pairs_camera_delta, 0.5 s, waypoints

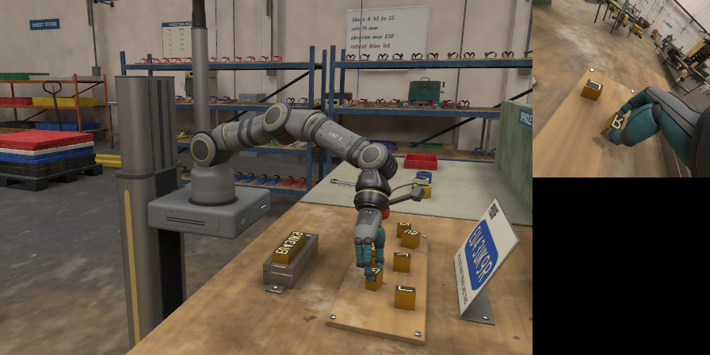R 197 173 776, 16 98 9, -62 18 -77, 16, tips 13 18 104, 14 57 105, 6 36 60. Base. Camera 385, 0 -97 -22

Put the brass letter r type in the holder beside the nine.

position x=-1 y=-51 z=-9 rotation rx=+0.0 ry=+0.9 rz=+0.3 grip=-15 thumb thumb_x=+2 thumb_y=+21 thumb_z=-6 index index_x=+2 index_y=-21 index_z=-8 middle middle_x=+0 middle_y=+0 middle_z=-5
